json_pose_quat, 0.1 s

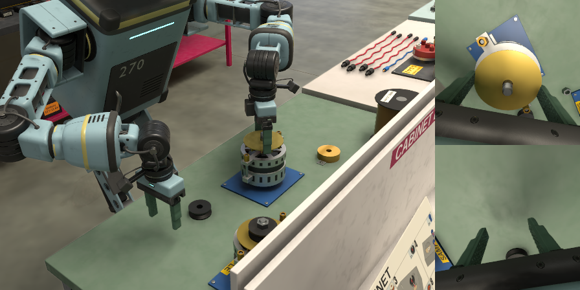R 496 -318 62, 0 0 -100, -100 -1 0, 68. L 542 10 138, 0 1 -100, 73 -68 -1, 102. Base. Camera 1195 -890 784, -58 64 -51, 76 65 -5
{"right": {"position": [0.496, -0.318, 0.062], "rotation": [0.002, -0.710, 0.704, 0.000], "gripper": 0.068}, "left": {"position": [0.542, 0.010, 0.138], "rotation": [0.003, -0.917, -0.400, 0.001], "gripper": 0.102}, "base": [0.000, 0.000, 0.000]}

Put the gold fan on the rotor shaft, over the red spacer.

{"left": {"position": [0.542, 0.010, 0.130], "gripper": 0.093}}
